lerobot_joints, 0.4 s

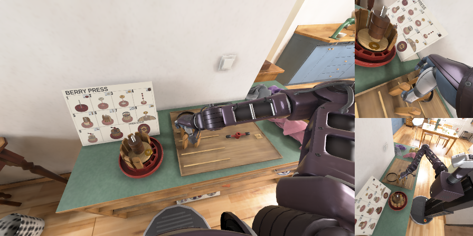R joints 105 56 -120 135 44 -48 66, 426 -100 954, 6 4 -100, 84 54 7, 42, tips 13 0 102, 13 74 99, 5 37 62, -9 34 55, -18 33 50. Torso joints 662. Base. Camera 128 -18 1382, 67 -13 -74, -19 -98 0
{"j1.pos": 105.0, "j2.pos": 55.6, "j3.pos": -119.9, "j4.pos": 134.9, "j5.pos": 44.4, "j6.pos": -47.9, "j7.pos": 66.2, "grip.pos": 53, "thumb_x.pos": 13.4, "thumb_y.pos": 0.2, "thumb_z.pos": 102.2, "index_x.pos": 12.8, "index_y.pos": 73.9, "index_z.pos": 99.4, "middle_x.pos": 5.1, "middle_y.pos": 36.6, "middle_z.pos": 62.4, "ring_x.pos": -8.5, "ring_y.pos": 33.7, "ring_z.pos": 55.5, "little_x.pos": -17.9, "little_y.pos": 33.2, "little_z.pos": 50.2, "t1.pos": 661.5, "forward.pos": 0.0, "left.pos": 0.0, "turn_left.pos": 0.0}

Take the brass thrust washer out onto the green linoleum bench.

{"j1.pos": 107.5, "j2.pos": 30.2, "j3.pos": -111.7, "j4.pos": 136.3, "j5.pos": 52.1, "j6.pos": -77.7, "j7.pos": 110.6, "grip.pos": 36, "thumb_x.pos": 12.8, "thumb_y.pos": 10.1, "thumb_z.pos": 90.7, "index_x.pos": 12.8, "index_y.pos": 66.8, "index_z.pos": 90.9, "middle_x.pos": 5.2, "middle_y.pos": 36.6, "middle_z.pos": 62.3, "ring_x.pos": -8.6, "ring_y.pos": 33.7, "ring_z.pos": 55.1, "little_x.pos": -17.4, "little_y.pos": 33.2, "little_z.pos": 49.5, "t1.pos": 662.0, "forward.pos": 0.0, "left.pos": -0.1, "turn_left.pos": 0.0}
